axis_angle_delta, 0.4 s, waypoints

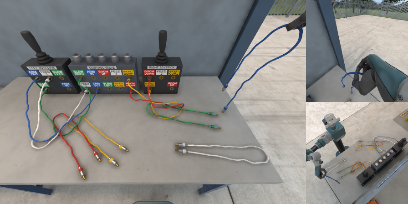R 509 -393 406, 50 20 -84, 35 -94 -1, 0, tips 19 36 106, 19 52 108, 6 45 63, -11 43 56, -22 42 51. Base. Head 0 47. Camera 132 -5 518, 68 0 -73, 0 -100 0

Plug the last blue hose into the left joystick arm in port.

position: 0.0 0.0 0.0; thumb: 0.0 1.4 -0.8; index: 0.2 -1.4 -0.9; middle: 0.0 0.0 0.1; ring: 0.1 -0.1 0.0; little: 0.1 0.0 0.1
base: 0.0 0.0 -0.1
head: -0.5 -0.2
